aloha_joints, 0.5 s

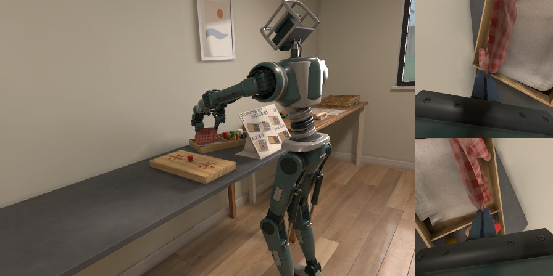R joints 88 -1 -126 46 -96 51 -13, 675 -67 931, 47 -11 -87, 83 -29 48, 3. L joints 75 13 -96 43 -96 32 101, 718 79 932, 57 -32 -76, -72 25 -65, 3. Torso joints 483. Base. Camera -668 1257 1336, 71 -65 -25, -69 -72 -8
[1.313, 0.227, -1.677, 0.757, -1.673, 0.567, 1.771, 0.02, 1.540, -0.009, -2.191, 0.805, -1.672, 0.882, -0.232, 0.02, 0.483, 0.000, 0.000, 0.000]

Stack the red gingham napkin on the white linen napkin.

[1.291, 0.224, -1.689, 0.751, -1.631, 0.691, 1.753, 0.00, 1.464, -0.013, -2.106, 0.736, -1.538, 0.952, -0.382, 0.00, 0.483, 0.000, 0.000, 0.000]
